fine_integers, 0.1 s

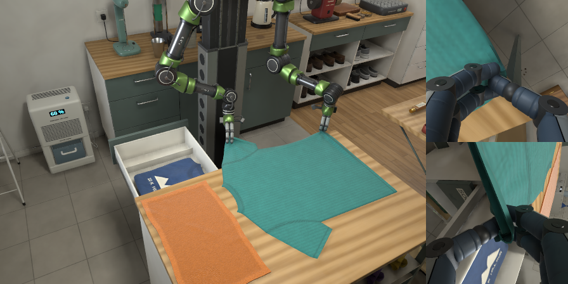R 268 -155 811, 78 -36 -50, 46 -21 86, 0, tips 0 0 138, 12 8 145, -12 8 144. L 403 334 828, 13 -13 -98, -70 69 -19, 0, tips 0 -1 139, 12 -5 145, -12 0 143. Base. Camera 1454 -877 1901, -69 37 -62, 45 89 2
26826,-15459,81097,18277,11729,6704,0,0,-20,13827,1151,846,14460,-1152,834,14419,40269,33418,82795,-11727,28240,-2634,0,0,-59,13908,1151,-541,14497,-1152,-42,14260,0,0,0

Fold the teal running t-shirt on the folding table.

25455,-15807,81143,18460,11804,6668,0,0,1528,12898,1152,-1115,13443,-1151,-1118,13416,38222,33293,82733,-11844,28167,-2801,0,0,-1727,12846,1152,1496,13367,-1152,1553,13353,8,-1,-1
